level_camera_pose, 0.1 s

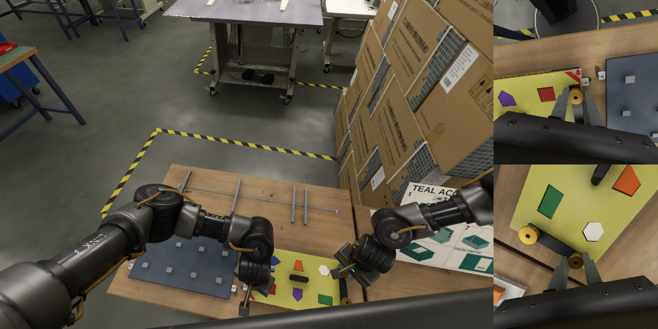R 317 770 164, 0 100 0, -58 0 81, 27. L 19 770 132, 0 100 0, -86 0 52, 25. Base. Head -6 52. Camera 817, 0 78 62, 100 0 0
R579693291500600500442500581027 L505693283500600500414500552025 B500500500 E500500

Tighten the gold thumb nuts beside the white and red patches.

R580693291500600500491500600014 L505693283500600500452500587014
